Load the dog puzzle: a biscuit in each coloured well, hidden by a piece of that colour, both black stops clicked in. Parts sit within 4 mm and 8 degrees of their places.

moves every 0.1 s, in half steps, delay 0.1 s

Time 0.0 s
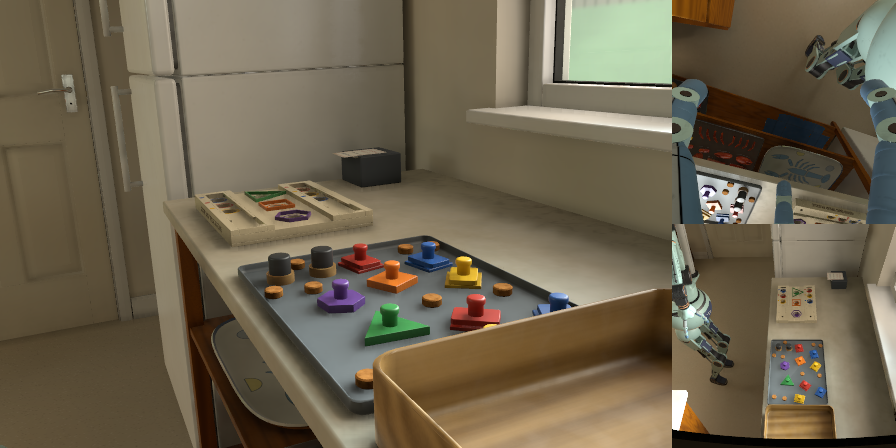C515 R371519421500600500478500597142t500418647i571541647m429541647e331400476

hold
B503498501
B510494503
B519489507
B529484510
B538478513
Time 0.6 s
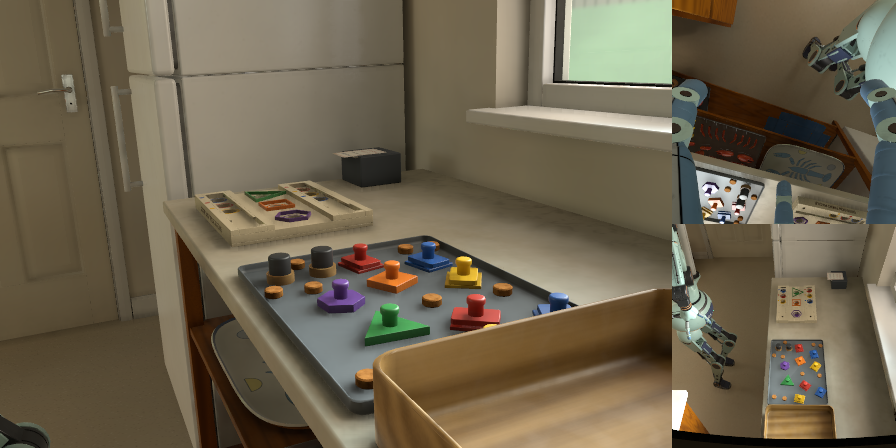C515 R379518420501600500476501597142t500418647i571541647m429541647e340400473

B545474515
B550471517
B555469518
B557468519
B558467520
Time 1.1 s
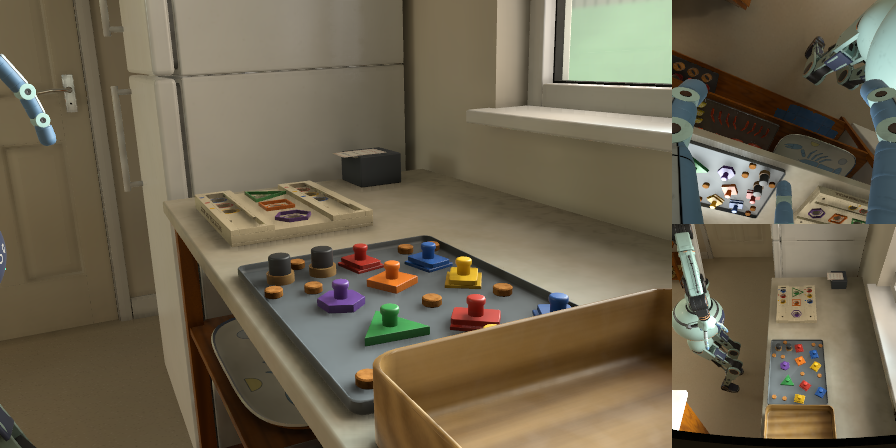C515 R414519415501600500470501595142t500418647i571541647m429541647e371400466

B557468520
B555469519
B549472517
B545475515
B537479512
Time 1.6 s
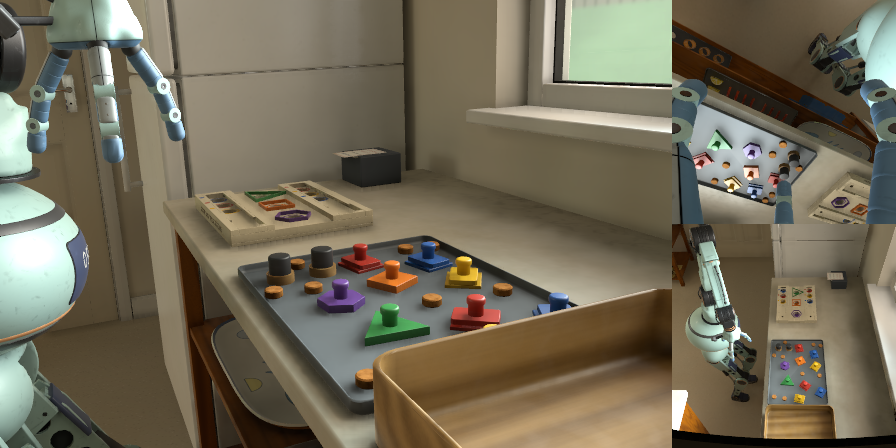C515 R451519412500600500463500593142t500418647i571541647m429541647e403400460

B528484510
B519489507
B510494504
hold
hold
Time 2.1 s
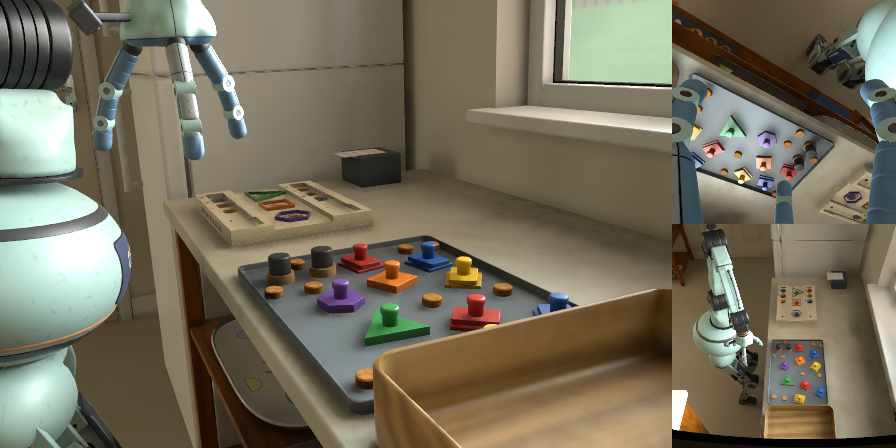C515 R462519412500600500461500592142t500418647i571541647m429541647e414400459

hold
hold
hold
hold
hold
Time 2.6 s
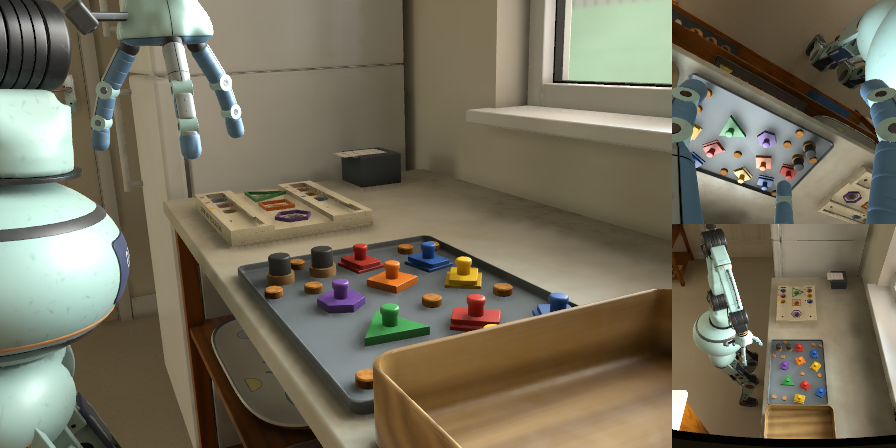C515 R462519412500600500461500592142t500418647i571541647m429541647e414400459

R498502499
R498512499e500512500
R496528498499500502500e500530504
R495542498e499548506
R496550498e500554504
R502548501e500550504
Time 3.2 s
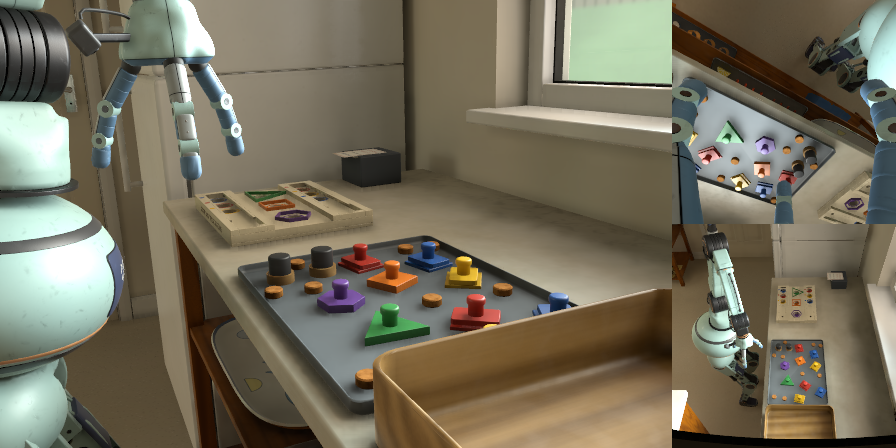C515 R461526412499600499461500592142t500418647i571541647m429541647e414409459

R505544502e500548504
R504538502e498544505
R502538501501500498500e498542504
R502540501e501542503
R502534501e498540504
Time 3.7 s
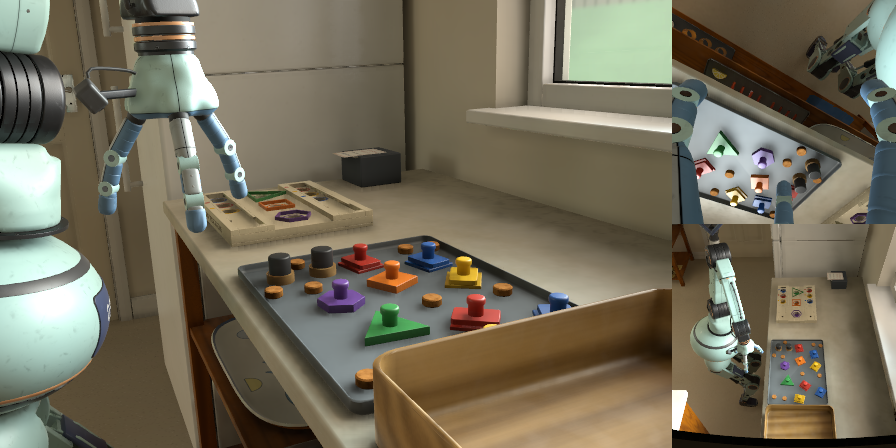C515 R461538412500600500461500592142t500418647i571541647m429541647e414421460

R502522501e494534508
hold
hold
hold
hold
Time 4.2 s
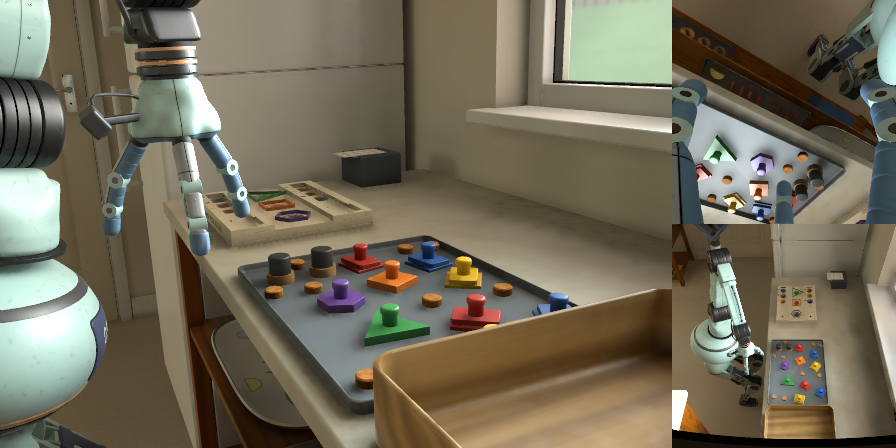C515 R462542412500600500461501592142t500418647i571541647m429541647e413425461

hold
R502502501t500511500i491495500m509495500
R503502503t500512500i490494500m510494500
R504502506500502500500t500511500i490495500m510495500
R503504508t500507499i491495499m509495499
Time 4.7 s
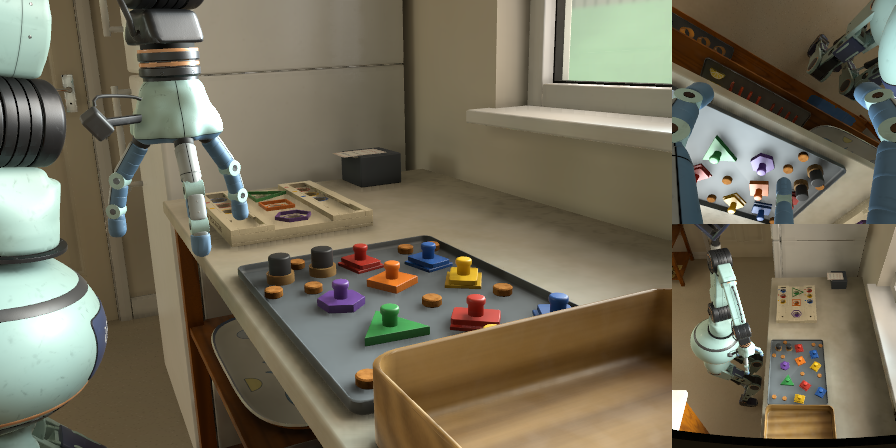C515 R462542413500600500461500592127t500428647i562536647m438536647e414425461

R507506510500502500500t500506500i491495500m509495500
R508506512500502500500t500505500i491494500m509494500
R510506516500504500500t500506500i490494500m510494500
R511508518t500507500i490494500m510494500
R514510522500504500500t500508500i490495500m510494500
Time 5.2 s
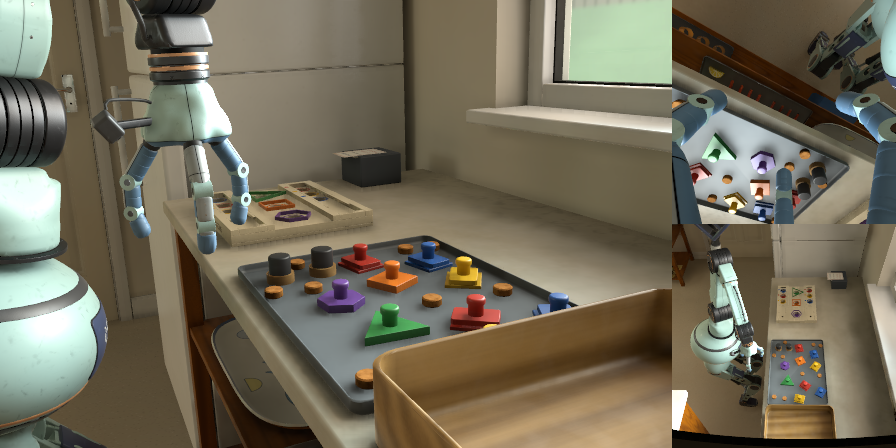C515 R464543416500600499464501593101t500437647i549528647m451528647e414426461

R515512524500506500500t500508500i490494500m510494500
R516512527500506500500t500508500i490494500m510494500
R518512528501506498500t500508500i490494500m510494500
R520514529501506498500t500509500i489494500m511494500
R521514531502506501500t500511500i489494500m511494500
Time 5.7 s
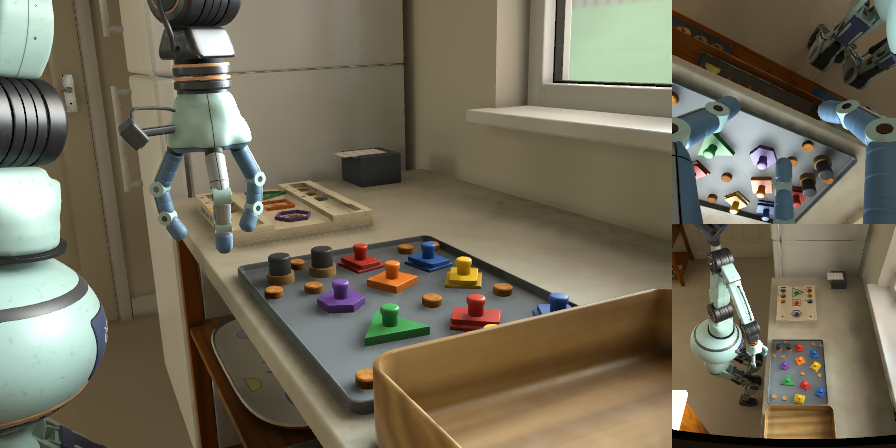C515 R469547423501600499469501595071t500450647i535520647m465520647e416426461

R520514533502506501500t500512500i489494500m511494500
R521514531500506500500t500512500i495497500m505497500
R521514531500506500500t500512500i496497500m504498500
R521512531501506498500t500509500i499499500
R521514531501506498500t500509497i485492494m514492494
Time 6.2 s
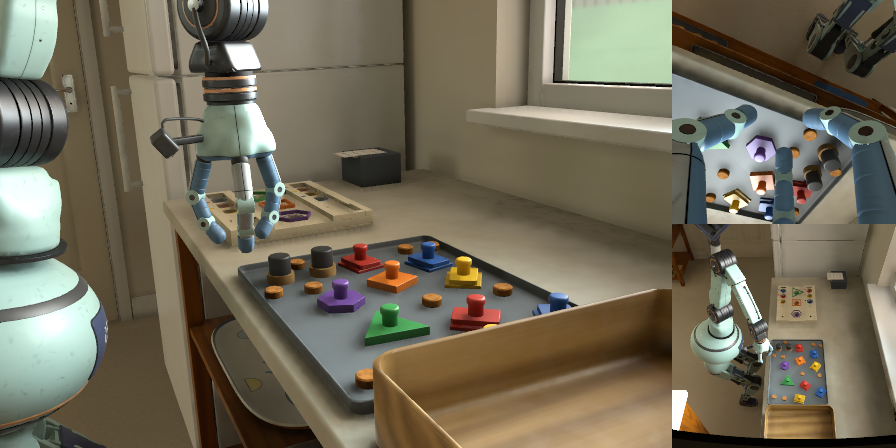C515 R474550432500600500474500597043t500467647i524514647m476514647e420427461

R521514531500506500500t500505500i499500500m501499500
R521512531500506500500t500510497i488493495m511493495
R521512531500506500500t500518493i482490490m518490490
R519512531503506499500t500499501i505503502m495503502
R520512533503506499500i511506504
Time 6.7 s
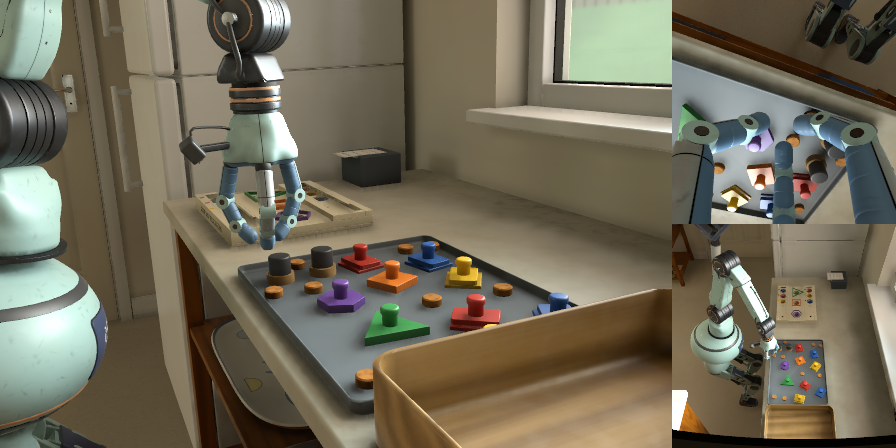C515 R480554441500600499480501598007t500484642i508505640m492505640e424428461

R521510531500504500500
R521508531500504500500
R520506529500504500500
R517504525500504500500
R515504524
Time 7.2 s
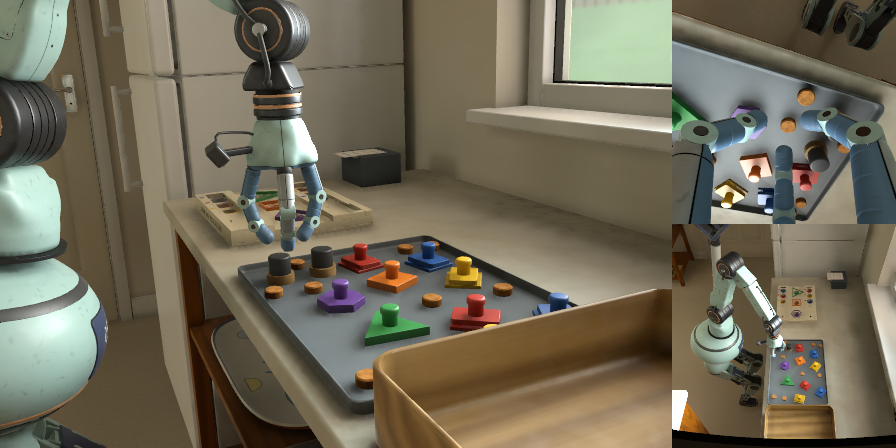C515 R485556449500600500484500599036t500474647i523513646m477513647e428430462

R514504522501502498500
R511502518
R509500515500502500500
R508500512
R507500510
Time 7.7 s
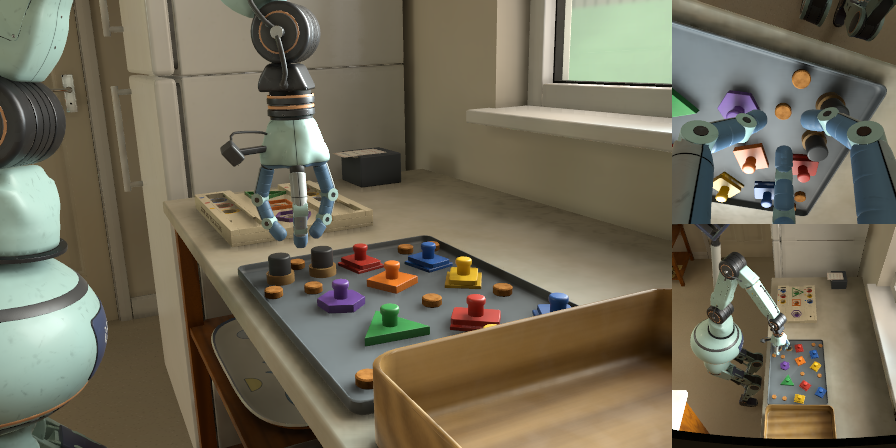C515 R489557454500600500486500599036t500474647i523513646m477513647e430431463

R504500506
R503500503
hold
hold
hold
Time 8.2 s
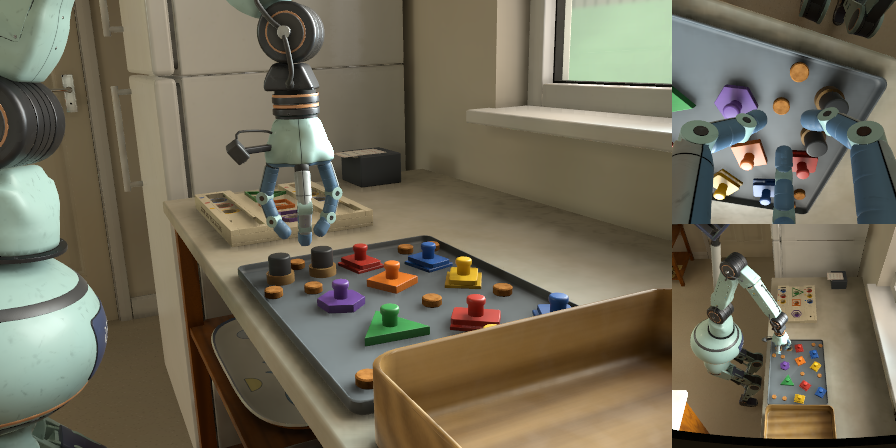C515 R490557456500600500486500599036t500474647i523513646m477513647e430431463

R502512501
R504526500
R509546500
R511562500
R508564501
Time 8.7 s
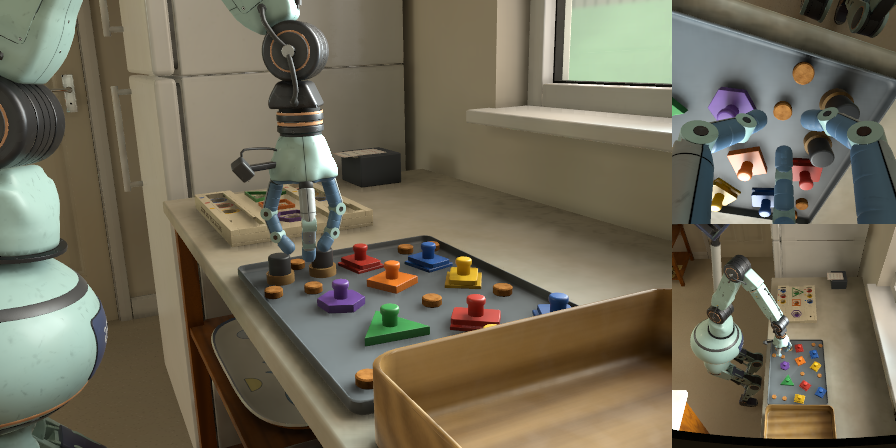C515 R491566456500600500486500599037t500474647i523513646m477513647e439435463

R504556500t500505500i496498500m505497500
R500542500
R498530499t500505500m505497500
R498516499t500505500i496498500m505497500
Rt500505500i496498500m504497500
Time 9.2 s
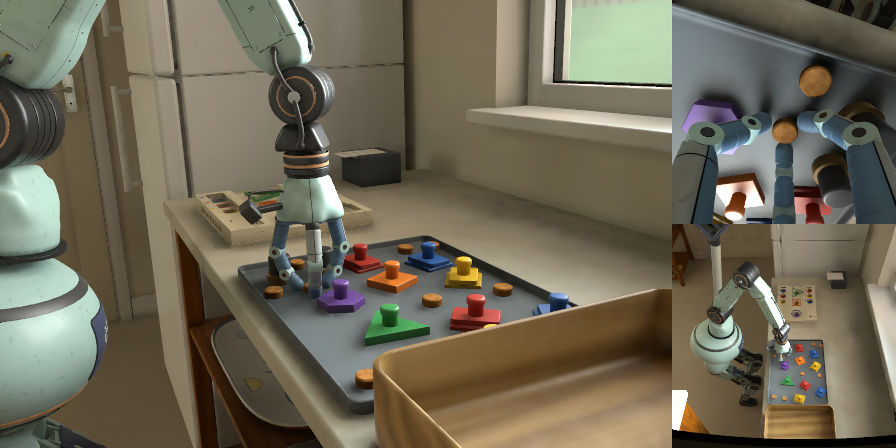C515 R492576456500600500486500599026t500479647i519511646m483510646e446439462

Rt500505500i496498500
Rt500505500i499499500m502499500
Rt500503498i497498498m503498498
Rt500504498i495496497m506496497
R499506502502502501500t500503498m505497498
R499494502t500502499i497498499m503498499
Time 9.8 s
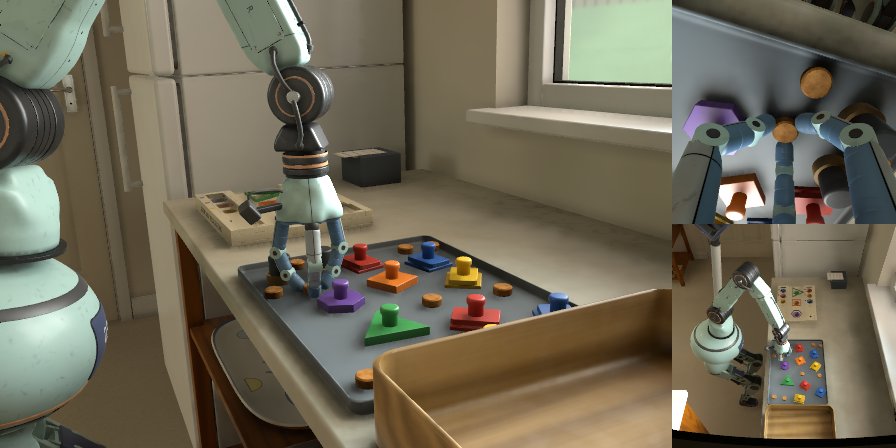C515 R492576456500600499486501599021t500482646i517510646m485509646e446439462

R500480500m502499499
R500452500t500501500i499500500m500499500
R499432506
R498434534
R497448565
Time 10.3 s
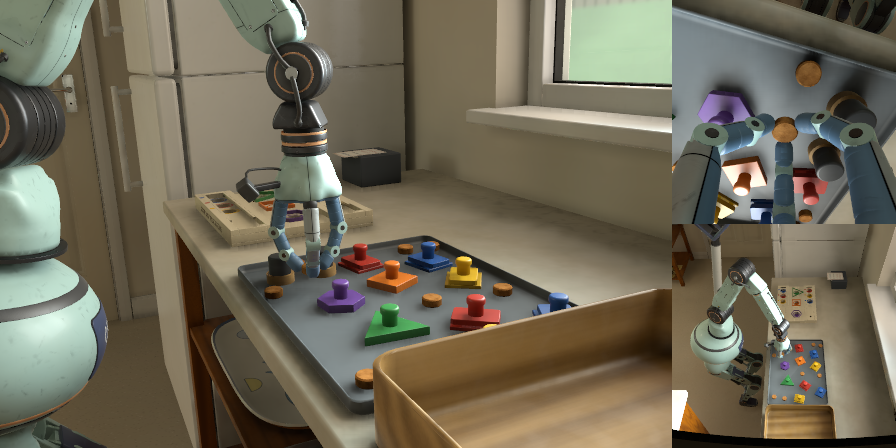C515 R492565457501600500487500599022t500481647i517510646m484509647e436433464

R495468590
R494484607t500501499m502500499
R494494611
R494498611
R493500613t500501500i499499500
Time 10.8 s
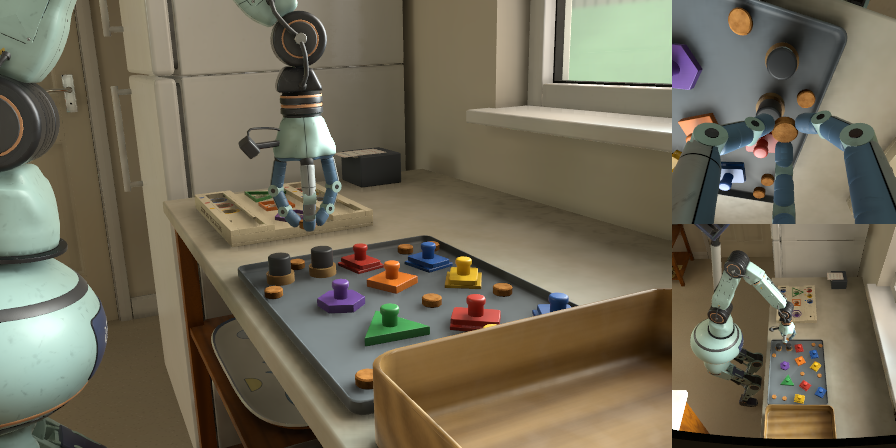C515 R490558483500600500487501599022t500481646i517511646m484510646e432432471

R494502611
R494502611
R494500611
R492500615
R494502611i498499499
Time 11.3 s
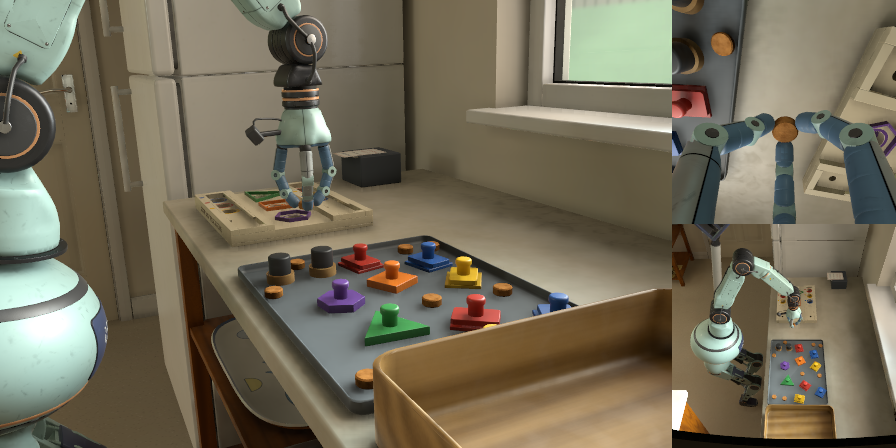C515 R487558514500600500487500599023t500481647i518510647m484510646e435436481

R493502613
R494502611
R494500611
R494500611500498500500
R493502613
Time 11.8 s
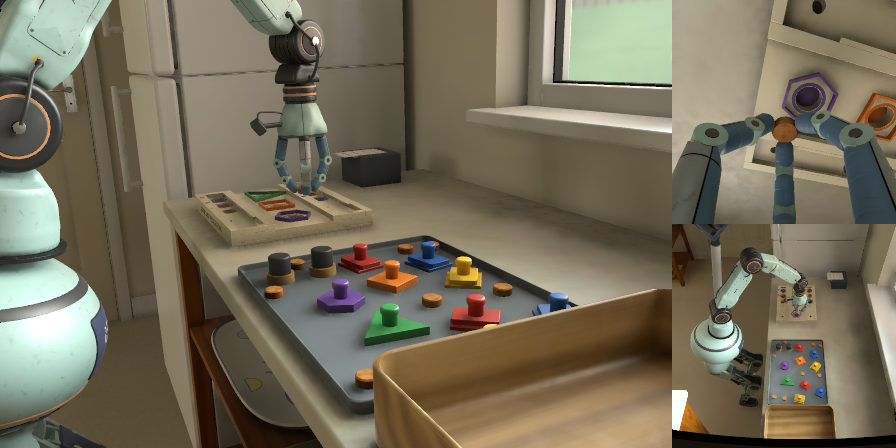C515 R485558545500600500487500599022t500481647i518510647m484510646e439444496

R494502611
R493500613m501499500
R494500611
R493502613
R495502609
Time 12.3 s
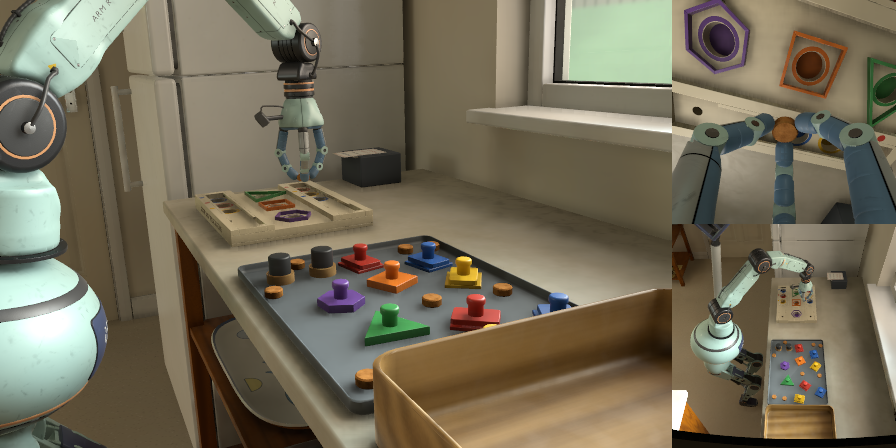C515 R483558575500600499486501599022t500481647i518510647m484510647e441457513

R493502609
R493504602
R495514590
R498522567
R499526537
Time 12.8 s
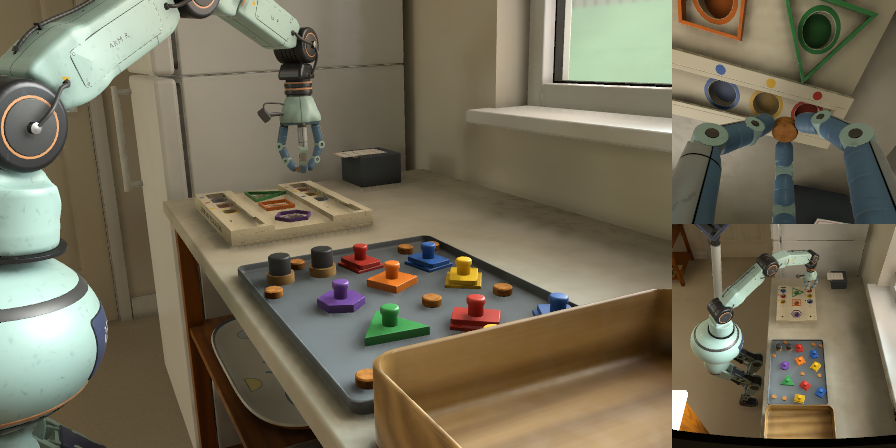C515 R481560602500600499486501599022t500481647i518510647m484510647e441478529

R501524513
R501514503
hold
hold
hold
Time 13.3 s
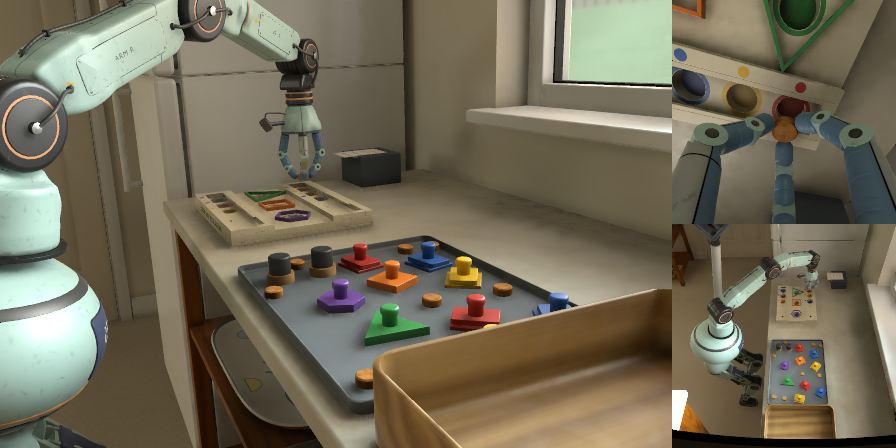C515 R481564605500600500486500599022t500481647i518510647m484510647e441481531

R497506501
R492514503
R491518505
R492516503i499500500
Rt500501500m501500500
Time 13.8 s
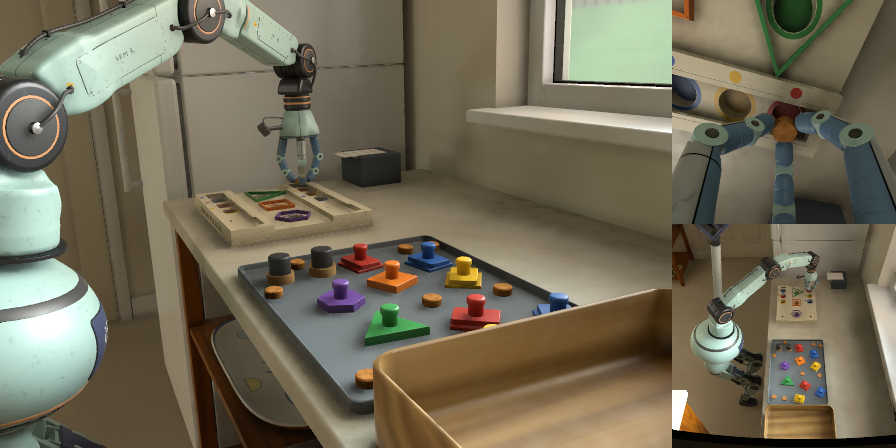C515 R479568606500600500486500599022t500481647i518510647m484510647e440481532

Rt500499500i501501500m499501500
R500500500t500496500i503501500m497502500
Rt500494500i505502500m495503500
Rt500493500i505503500m494503500
Ri503502500
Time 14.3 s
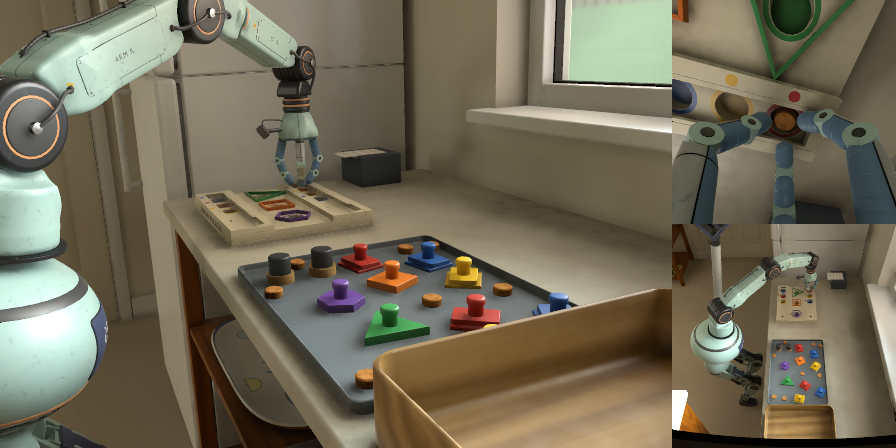C515 R479568606500600500486500599032t500476647i521512647m480512647e440481532

hold
hold
hold
R500498504511500500500
R500498509521500503500
R500498511529500504500
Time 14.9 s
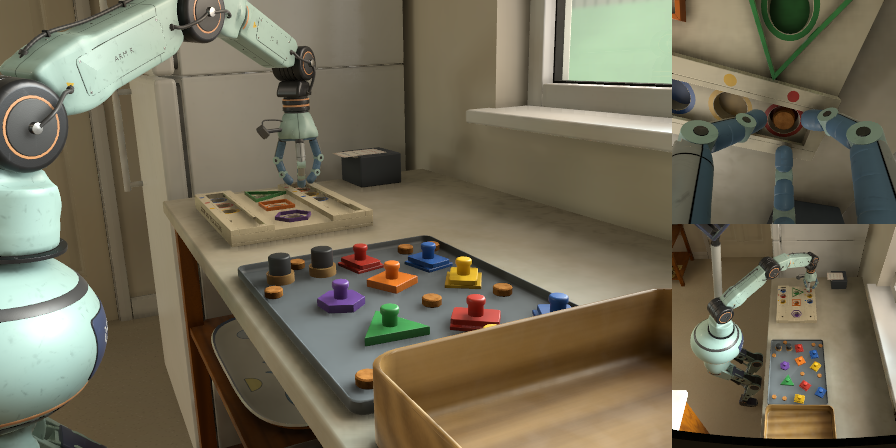C515 R479568607499600505486495599037t500473647i523513647m477513647e441478529

R500498515535500505500
R499498517540500505500
R500498515538500504500
R499502513531500505500
R501508507521500503500
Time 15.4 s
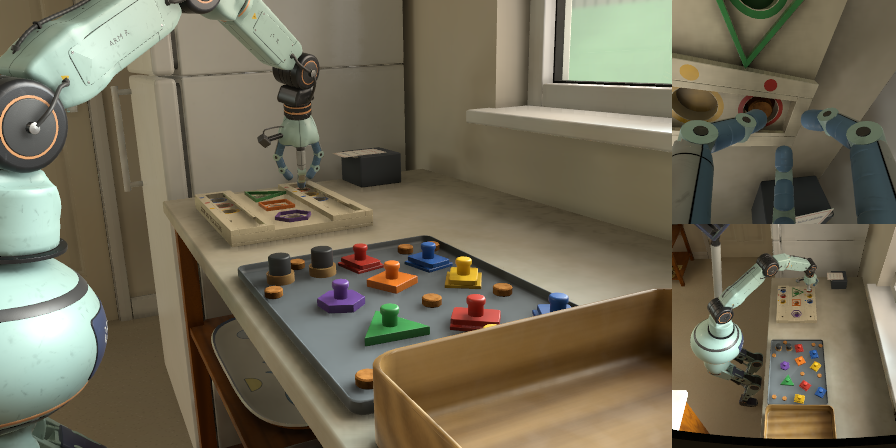C515 R478567612495593536487463592037t500473647i523513647m477513647e443468522

R500512500
R501512494504500502500
R498506490
R494504493
R496498500
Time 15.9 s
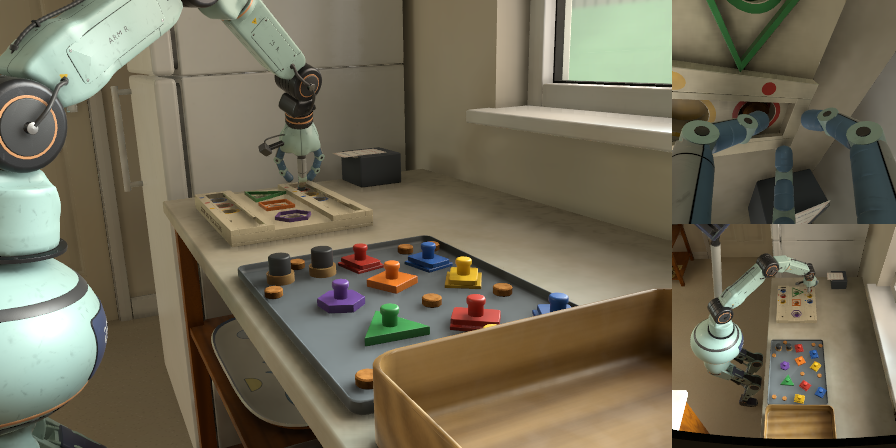C515 R478569611494590543488457589035t500476646i523513647m477513647e443467520

R497492507t500497501
R499486506t500497501
R499484502t500499500
R500482500
R500482500t500501500
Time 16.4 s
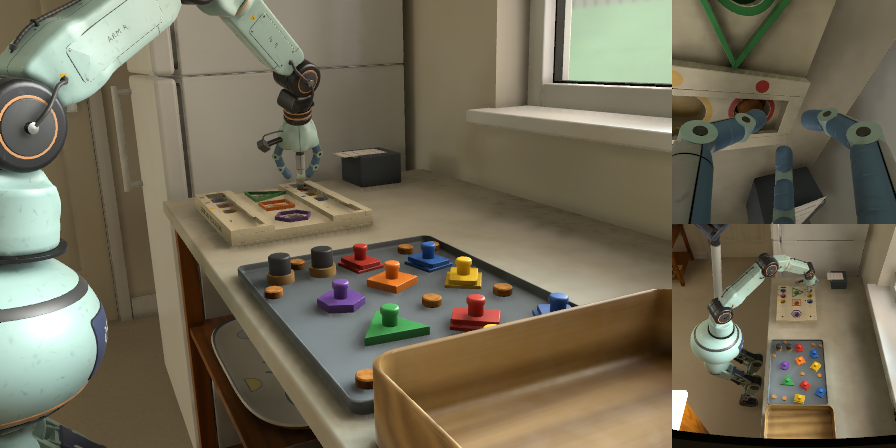C515 R478566612494590543488457589037t500473647i523513647m477513647e443466520

Rt500501500
R500496500
hold
hold
R499490502496500498500
R501478498490500498500
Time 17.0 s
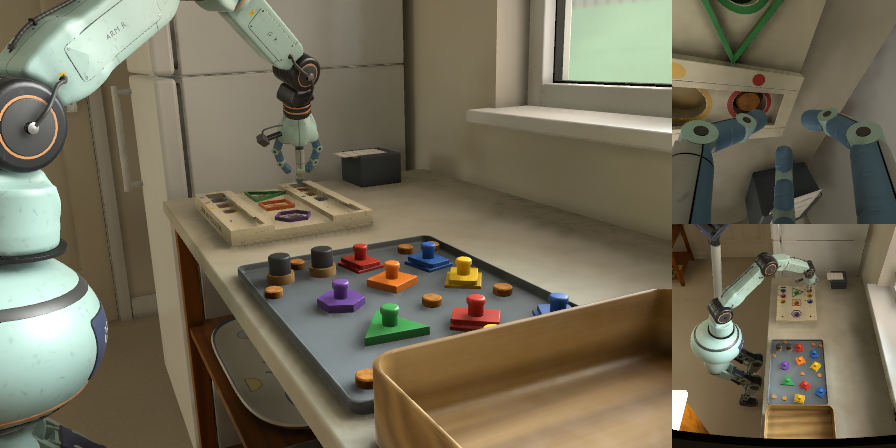C515 R478564612494590542488457589037t500474647i523513647m477513647e442465520

R509468480484500497500
R519466458481498498500
R530474433484498497500
R538488410486496496500
R542496396488496497500
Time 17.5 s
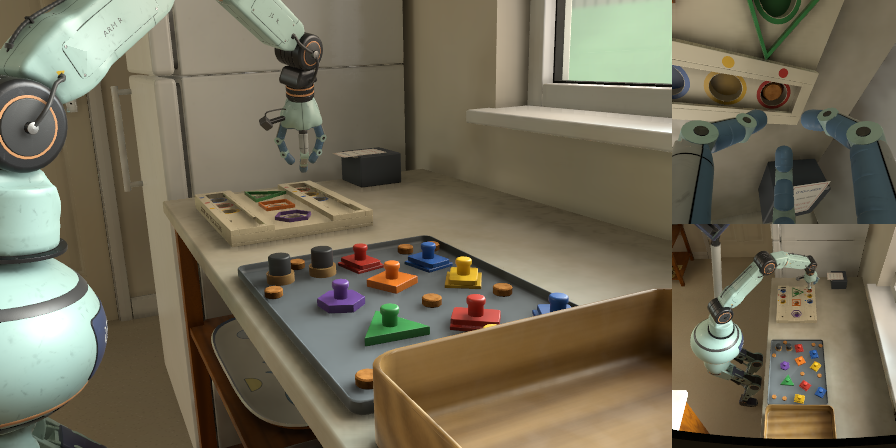C515 R483557600496595530485470594037t500474647i523513647m477513647e442459514

R542500396490496498500
R542500396490496498500
R544500397489496500500
R543502399489496500500
R543502399490496498500
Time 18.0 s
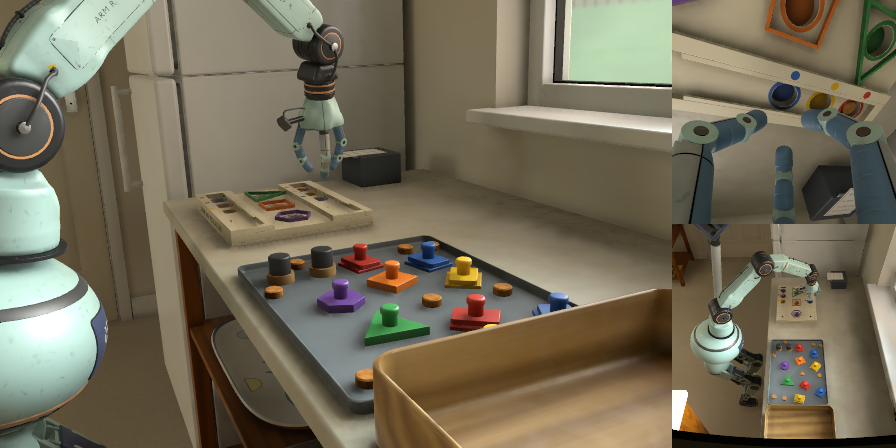C515 R495557572497598521481479596037t500474647i523513647m477513647e446452502

R542500398490494498500
R542500398490494498500
R543500401490496498500
R543500401490496498500
R543500399489496500500
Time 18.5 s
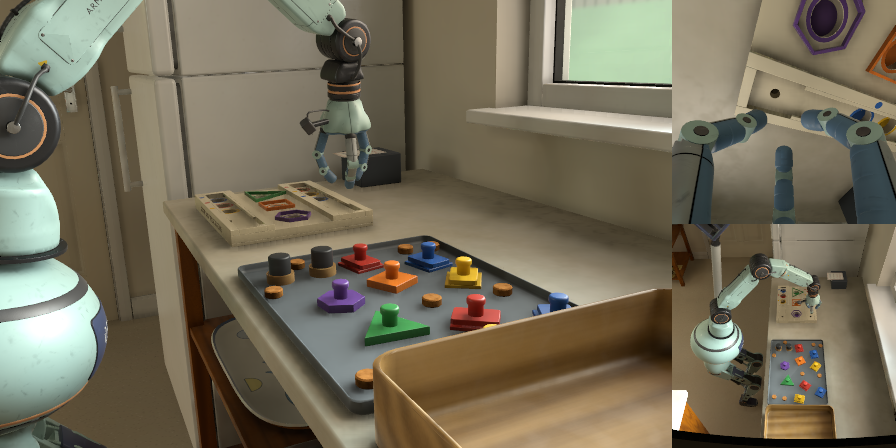C515 R507557544498599513476487596037t500474647i523513647m477513647e449448491

R543500399489496500500
R543502399490496498500
R541502400490496498500
R542506398490496498500
R542512403492496499500
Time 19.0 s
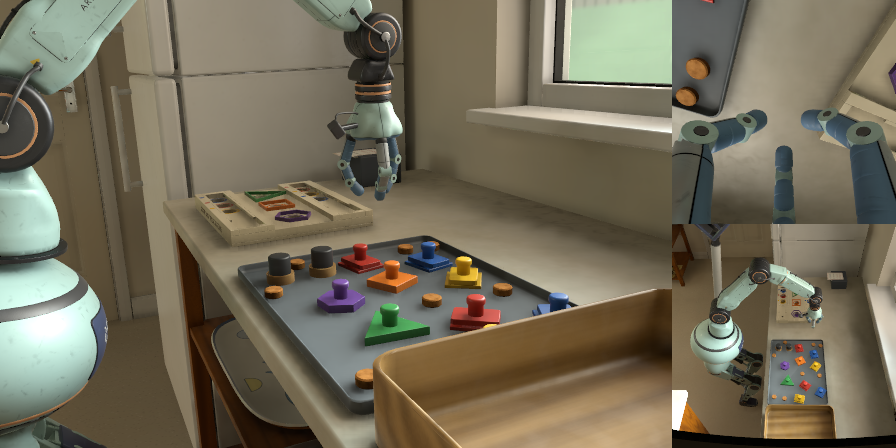C515 R519558516499600505472495596037t500474647i523513647m477513647e453448482

R537520413494496499500
R531524426494496499500
R520522450496498498500
R513514471
R506508487
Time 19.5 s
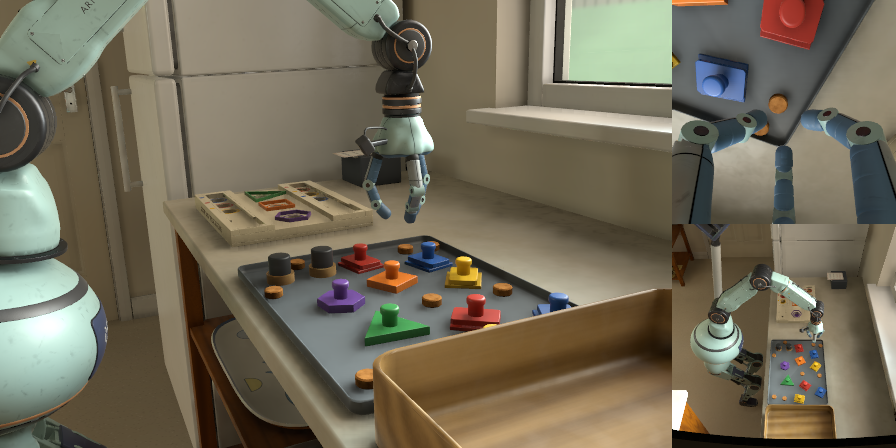C515 R527563496500600500470500595037t500474647i523513647m477513647e458451477

hold
hold
hold
hold
R498512499
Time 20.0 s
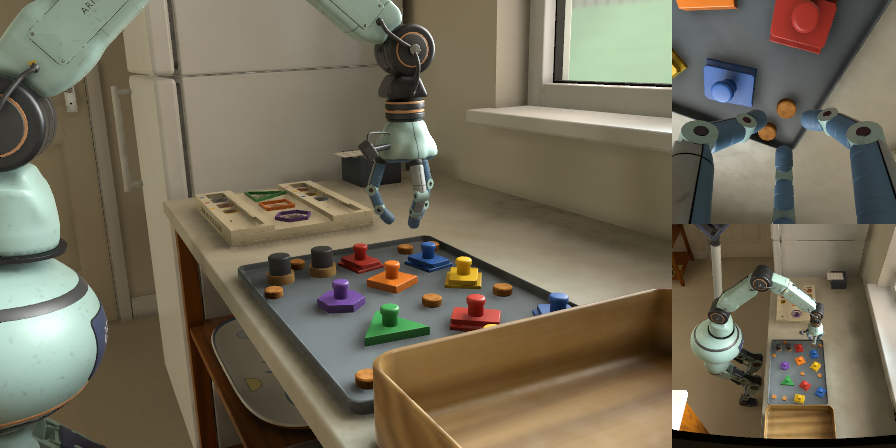C515 R528563495500600500470500595037t500474647i523513647m477513647e458451477

R497526501
R497540501
R497550501t500506500i495497500m505497500
R497546501
R500534500
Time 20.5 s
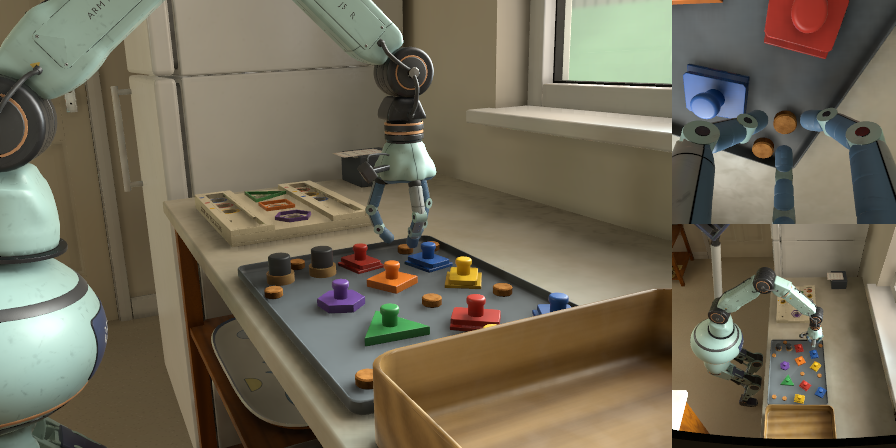C515 R527574496500600500470500595030t500478647i520512647m480512647e462456478

R500516500t500506500i495497500m505497500
Rt500505500i495497500m505497500
Rt500505500
Rt500502499i498498499m503499499
Rt500505497i494496496m506497496
hold
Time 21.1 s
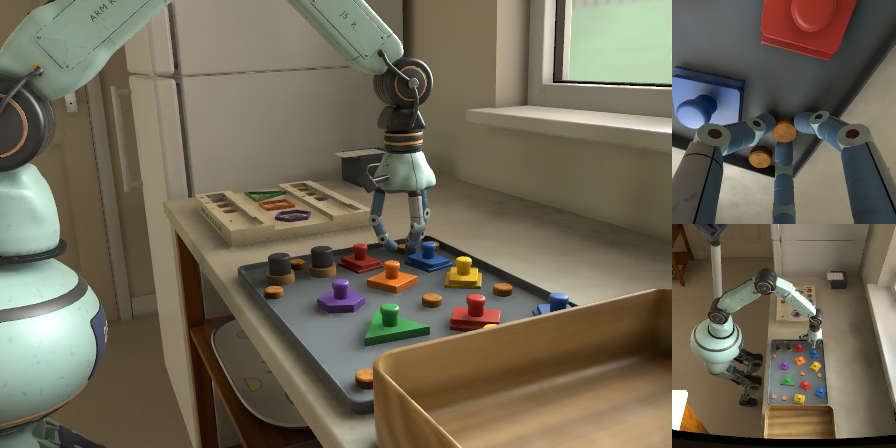C515 R527575496500600500470500595022t500482647i517510647m483510647e463457479

Rt500504498i495497497m505497497
R500494500t500503499i496498499m503498499
R500480500t500502499i497498499
R498456504t500501500i499499500m501499500
R494440513
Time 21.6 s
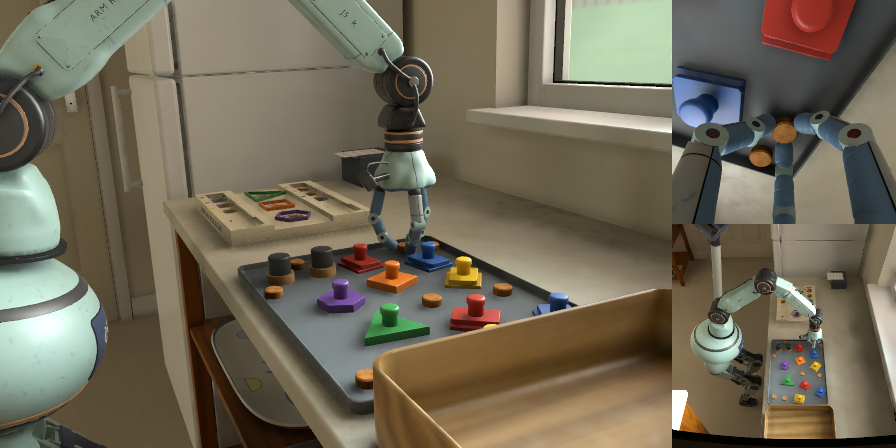C515 R527573496500600500470500595021t500482646i517510647m483510646e461454478

R483444538
R473456565
R464474585
R461490592
R458498597
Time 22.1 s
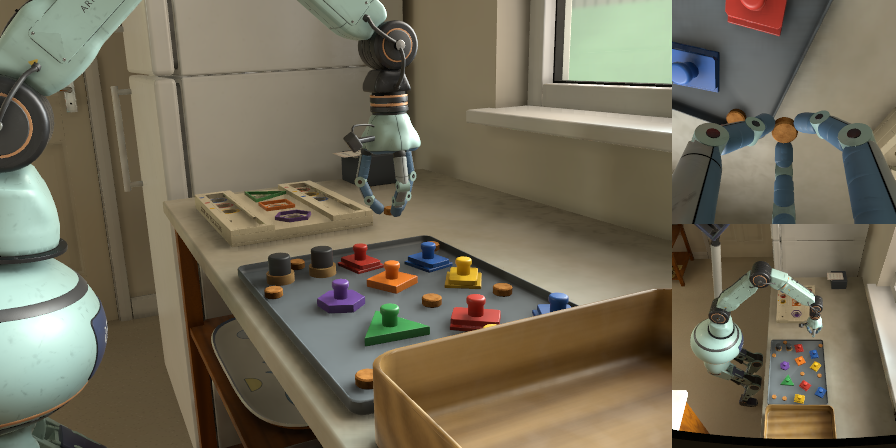C515 R520561511501600500470500595022t500482647i517510647m483510647e453449484

R461500596
R461500596
R457500599
R458500597
R459500596
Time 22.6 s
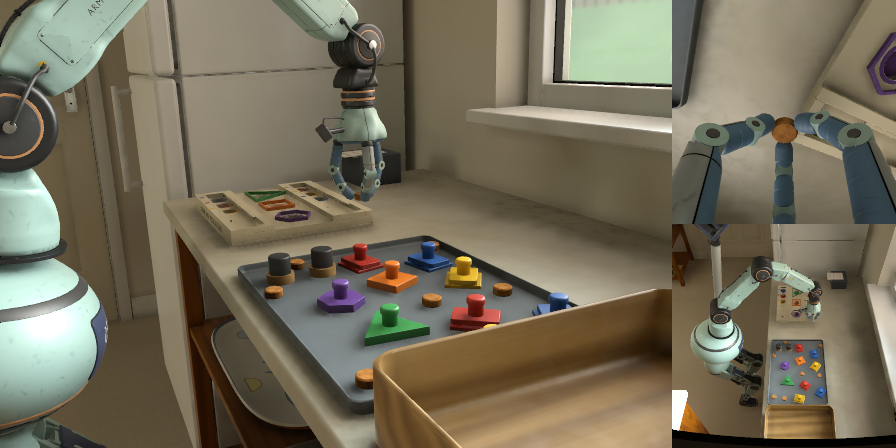C515 R509561537500600500470500595022t500482647i517510647m483510647e450451495

R458502597
R458500597
R459500596
R459500596
R461500596
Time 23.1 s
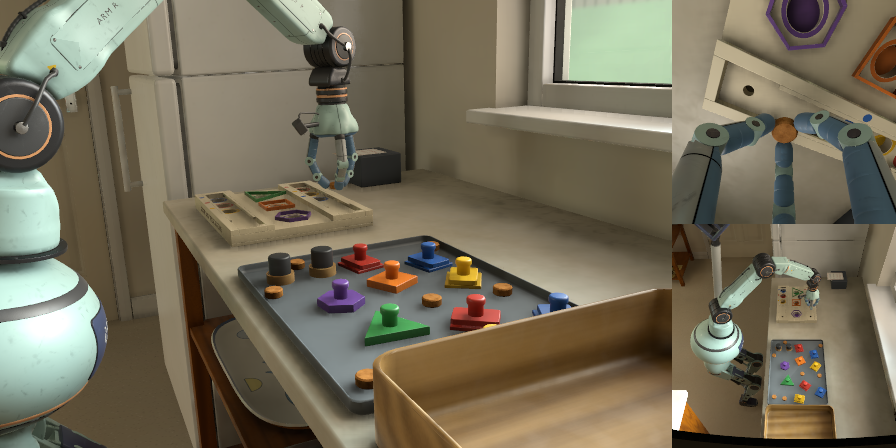C515 R497561564500600500470500595022t500482647i517510647m483510647e446457508

R461502596
R460504594
R464508585
R471518568
R480528550
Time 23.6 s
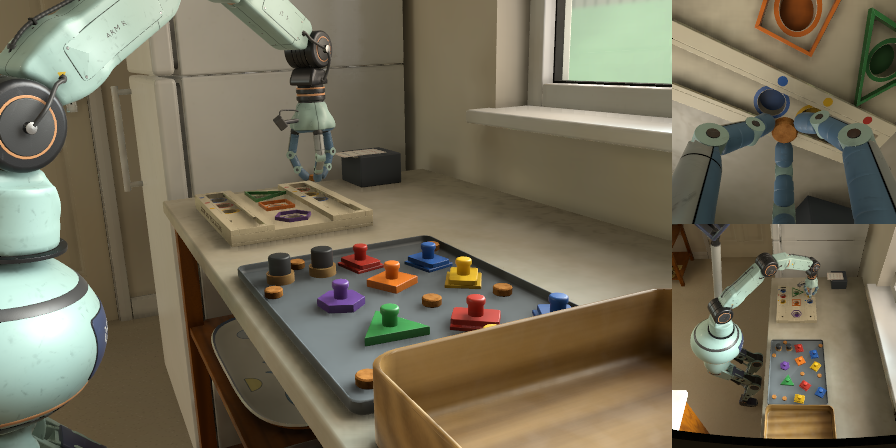C515 R486562588500600500470500595022t500482647i517510647m483510647e443468521

R491528525
R497524507
R500514500
hold
hold
